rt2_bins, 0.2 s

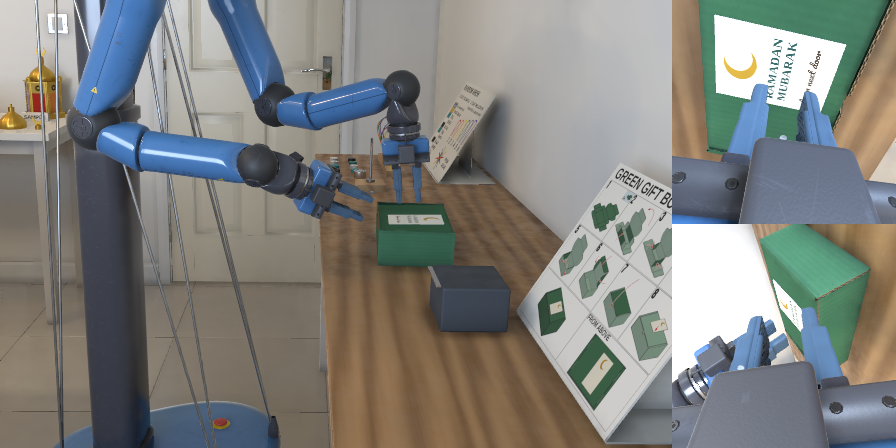R 426 -154 930, 84 37 -40, -42 -1 -91, 30. L 523 -14 920, 11 0 -99, -99 -3 -11, 28. Base. Camera 456 -1642 1304, -5 96 -27, 100 6 2

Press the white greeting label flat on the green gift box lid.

0 128 128 128 128 128 128 173 130 163 138 128 128 128 179 128 128 128
